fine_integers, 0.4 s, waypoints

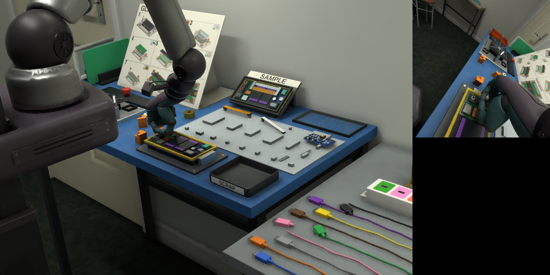R 387 164 24, -3 0 -100, -3 100 0, 0, tips 18 38 102, 20 50 103, 6 43 65, -10 41 58, -21 40 53. Base. Camera -308 -952 617, 54 73 -42, 78 -63 -8
38702,16412,2385,523,-31072,32,0,1797,3835,10193,2002,4999,10286,644,4333,6503,-960,4092,5759,-2136,4017,5259,0,0,0

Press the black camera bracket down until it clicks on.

38774,16484,2386,534,-31071,71,0,1838,4419,10252,2008,4512,10375,642,4381,6330,-1012,4178,5636,-2147,4151,5112,0,-6,0
